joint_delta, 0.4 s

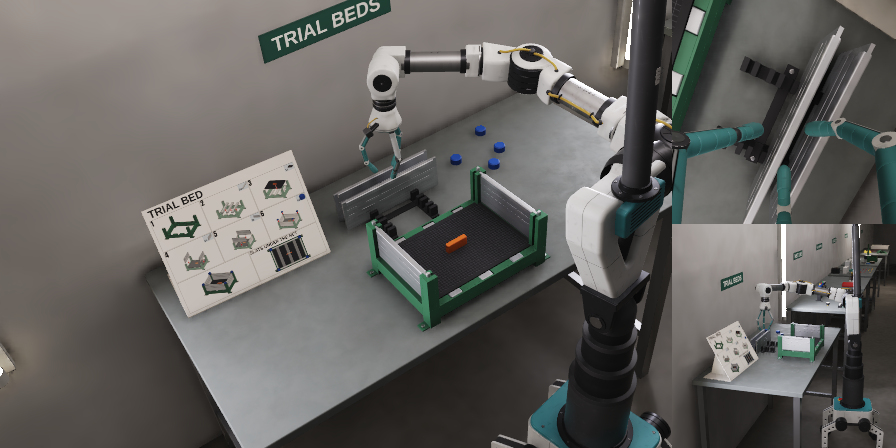R joints 105 7 -96 50 -78 90 -122, 673 63 156, 4 4 -100, 96 -27 3, 50, tips 0 -31 199, 28 16 200, -27 16 200. Torso joints 307. Base. Camera -549 1071 1368, 63 -42 -66, -65 -75 -14

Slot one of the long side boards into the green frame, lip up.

R481470488419497521398499t500500500i500500500m500500500 B500500500
